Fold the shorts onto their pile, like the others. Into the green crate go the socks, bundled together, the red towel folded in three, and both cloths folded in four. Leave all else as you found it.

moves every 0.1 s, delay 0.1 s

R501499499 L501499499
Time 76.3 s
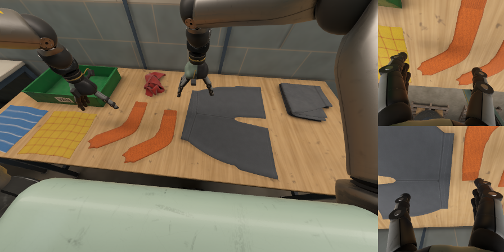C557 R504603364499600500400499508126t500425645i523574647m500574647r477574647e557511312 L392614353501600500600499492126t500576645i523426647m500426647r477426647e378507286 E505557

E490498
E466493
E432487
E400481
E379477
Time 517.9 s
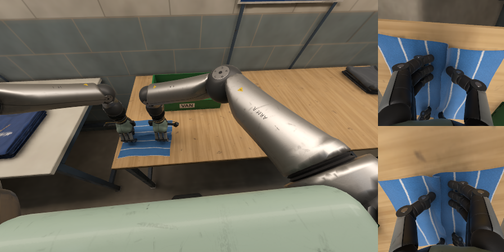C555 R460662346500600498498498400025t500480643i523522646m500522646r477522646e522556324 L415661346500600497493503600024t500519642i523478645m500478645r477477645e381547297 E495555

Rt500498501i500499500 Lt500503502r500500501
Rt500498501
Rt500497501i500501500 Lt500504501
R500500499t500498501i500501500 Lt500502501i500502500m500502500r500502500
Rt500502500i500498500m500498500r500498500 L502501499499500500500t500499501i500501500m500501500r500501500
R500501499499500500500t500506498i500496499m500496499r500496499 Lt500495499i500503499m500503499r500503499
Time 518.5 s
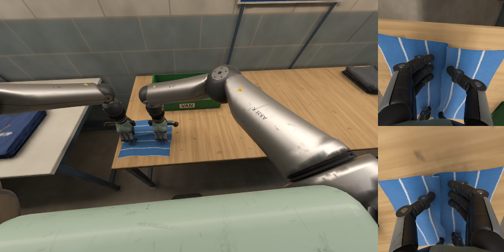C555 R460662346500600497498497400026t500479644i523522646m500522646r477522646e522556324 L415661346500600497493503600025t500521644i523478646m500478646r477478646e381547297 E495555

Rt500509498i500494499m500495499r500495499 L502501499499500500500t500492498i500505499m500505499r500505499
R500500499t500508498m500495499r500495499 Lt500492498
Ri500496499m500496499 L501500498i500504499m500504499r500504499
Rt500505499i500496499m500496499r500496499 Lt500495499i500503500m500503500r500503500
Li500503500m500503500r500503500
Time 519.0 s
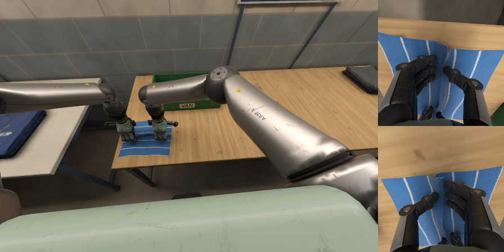C555 R460662346500600496498496400011t500488642i523516645m500516645r477517645e521556323 L416661346501600496493504600012t500513642i523483645m500483645r477483645e381547297 E495555

Rt500502500i500498500m500498500r500498500 Lt500497500m500503500r500503500
Rt500499501i500500501m500500501 Lt500499500i500502500
Rt500497502r500500501 Lt500501501i500501500r500501500
Rt500496502i500501501r500501501 Lt500503502i500500501m500499501r500500501
Li500499501
Lt500503502r500499501
Rt500498501
hold
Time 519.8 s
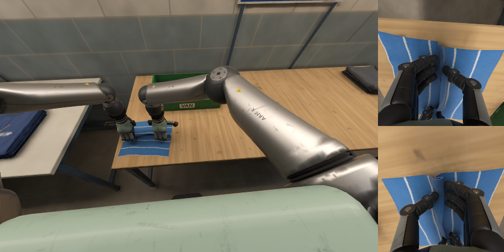C555 R459662346500600496498496400011t500487643i523515646m500515646r477515646e521556323 L416661346501600496493504600009t500512643i523486646m500485646r477485646e381547297 E495555

R501500499499500500500t500502500i500498500m500499500r500499500 L501500499499500500500t500499500i500501500m500502500r500502500
R501500499497500500500t500505498i500497499m500497499r500497499 L502500500497500500500t500495498i500503499m500504499r500504499
Rt500507497i500496499m500496499r500496499 L502500500497500500500t500494498i500504499m500505499
Rt500507498i500496499m500496499r500496499 Lt500494498i500504499r500504499
R500499499
Rm500497500r500497500 Lt500496499i500503500m500503500r500503500
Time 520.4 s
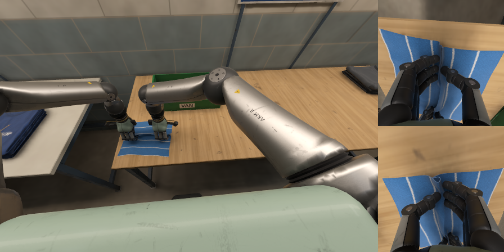C555 R459662346500600493498493400002t500492642i523512645m500512645r477512645e520556323 L416661346501600492493508599001t500508642i523489645m500489645r477489645e383547298 E495555

Ri500498500 Lm500503499
Rt500503499i500498500m500496499r500498500 Lm500504499
Ri500497500r500498500 Lt500495498i500502499r500502499
Rt500504499m500496499
Lm500505499
Rm500495499r500499500 Li500501500
Rt500504499r500498500 Lr500501500
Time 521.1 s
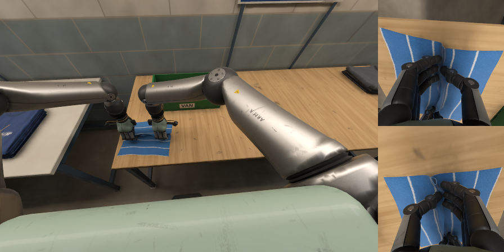C555 R459662346500600493498493400000t500494642i523508645m500511646r477508645e520556323 L416661346501600493493507599001t500507642i523492644m500489646r477492645e383547299 E495555

Ri500498499
R502499499t500505498m500494498 L501499499
R502496499i500498499 L501496499i500501500
R501491499i500498500r500499499 L501491499
R501484499t500505498 L501484500r500501500
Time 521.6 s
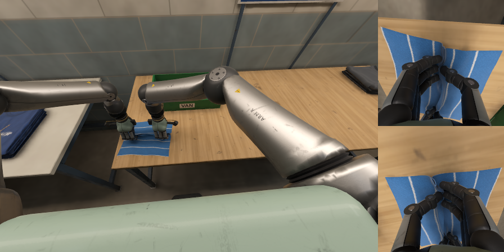C555 R459661346500600493498493400000t500494642i523506644m500511646r477506645e520556323 L416660346501600493493507599001t500507642i523493645m500489646r477492645e383547298 E495555

R502478500 L500479501t500495498
R502477503 L501477502
R502478505499500500500m500493498r500499500 L502478503
R503479506 L502479505i500501500m500506498r500502500
R503479508 L501479505t500495498
